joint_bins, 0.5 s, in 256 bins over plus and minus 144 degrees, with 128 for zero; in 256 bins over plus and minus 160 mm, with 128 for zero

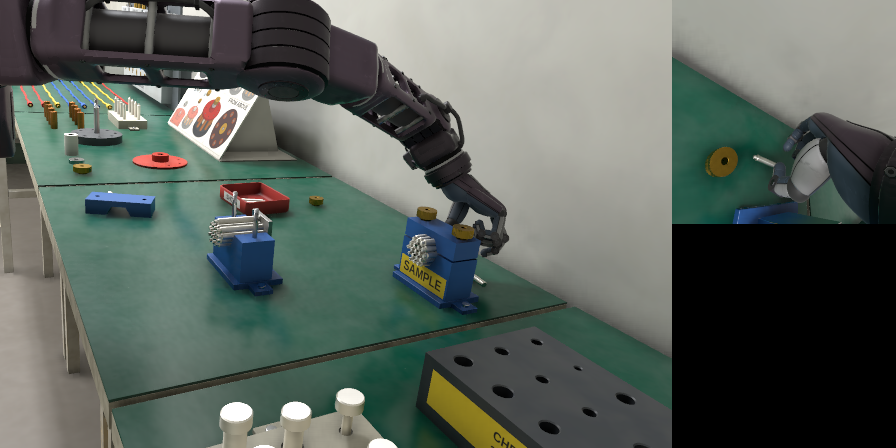R joints 98 38 -123 59 68 -61 63, 638 -372 29, -14 -21 -97, 84 -55 0, 9, tips 14 24 91, 14 55 92, 5 36 62, -8 34 55, -18 33 50. Torso joints 555. Base. Camera 18 -855 312, 58 75 -32, 81 -58 11

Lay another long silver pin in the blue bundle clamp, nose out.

124 128 130 126 126 129 129 29 128 128 128 128 128 128 128 128 128 128 128 128 128 128 128 129 128 128 128
